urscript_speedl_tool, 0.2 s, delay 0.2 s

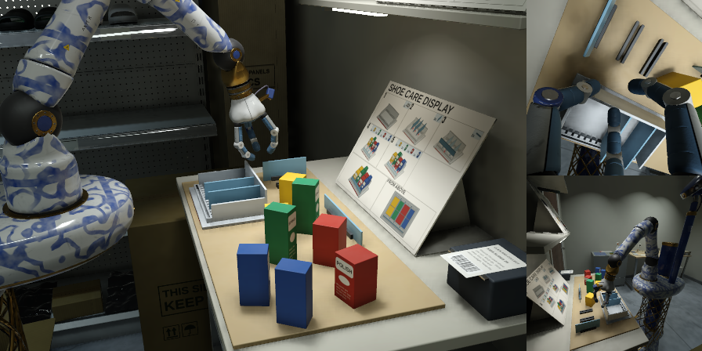R -27 410 1279, 24 97 8, 25 2 -97, 40, tips 0 -28 146, 24 14 146, -24 14 146. Base. Camera 1388, -1 35 94, 100 4 0

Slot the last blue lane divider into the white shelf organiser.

speedl(in_tool([0.103, -0.088, 0.099, -0.03, 0.00, -0.01]), a=5)
rq_move(183)
set_thumb([0.000, 0.000, 0.000])
set_index([0.000, 0.000, 0.000])
set_middle([0.000, 0.000, 0.000])
set_base([0.000, 0.000, 0.00])
